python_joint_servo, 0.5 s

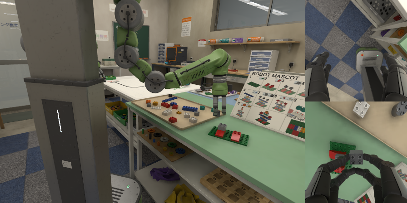R joints 77 -6 44 80 123 141 55, 169 -621 89, -1 -13 -99, 99 -14 1, 25, tips 19 -19 146, 18 22 146, -18 4 140, -18 -7 142. L joints 6 -45 92 70 69 -158 153, 396 230 157, 0 0 -100, 0 -100 0, 126, tips 18 74 147, 18 -74 147, -18 -74 147, -18 74 147. Torso joints 664. Base. Camera -630 -495 369, 92 25 -30, 27 -96 1
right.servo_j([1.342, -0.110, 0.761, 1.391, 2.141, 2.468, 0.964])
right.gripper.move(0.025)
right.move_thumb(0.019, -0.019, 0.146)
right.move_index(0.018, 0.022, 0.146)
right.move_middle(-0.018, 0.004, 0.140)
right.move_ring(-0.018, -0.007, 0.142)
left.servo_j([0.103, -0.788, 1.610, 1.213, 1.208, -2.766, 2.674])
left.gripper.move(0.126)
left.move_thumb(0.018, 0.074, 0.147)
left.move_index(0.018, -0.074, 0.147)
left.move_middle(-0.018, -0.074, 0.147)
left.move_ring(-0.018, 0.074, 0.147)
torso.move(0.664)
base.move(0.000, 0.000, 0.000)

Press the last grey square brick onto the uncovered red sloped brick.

right.servo_j([1.517, 0.167, 0.602, 1.202, 2.227, 2.333, 1.077])
right.gripper.move(0.010)
right.move_thumb(0.019, 0.006, 0.134)
right.move_index(0.018, -0.015, 0.128)
right.move_middle(-0.018, -0.013, 0.131)
right.move_ring(-0.018, 0.012, 0.131)
left.servo_j([0.104, -0.787, 1.609, 1.214, 1.207, -2.766, 2.673])
